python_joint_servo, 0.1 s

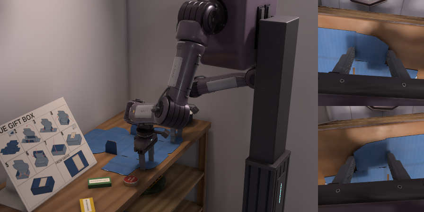R joints -7 8 -13 86 -39 -73 43, 367 -130 820, -1 8 -100, -13 99 8, 61. L joints -1 26 -31 90 -55 -59 94, 332 143 820, 1 -8 -100, -13 99 -8, 60. Torso joints 927. Base. Camera -600 1415 1642, 53 -77 -35, -82 -57 0
right.servo_j([-0.123, 0.134, -0.219, 1.497, -0.673, -1.271, 0.759])
right.gripper.move(0.061)
left.servo_j([-0.022, 0.459, -0.546, 1.562, -0.952, -1.025, 1.633])
left.gripper.move(0.060)
torso.move(0.927)
base.move(0.000, 0.000, 0.000)

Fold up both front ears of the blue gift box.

right.servo_j([-0.146, 0.047, -0.086, 1.527, -0.790, -1.303, 0.734])
right.gripper.move(0.060)
left.servo_j([-0.052, 0.470, -0.485, 1.612, -1.015, -0.968, 1.656])
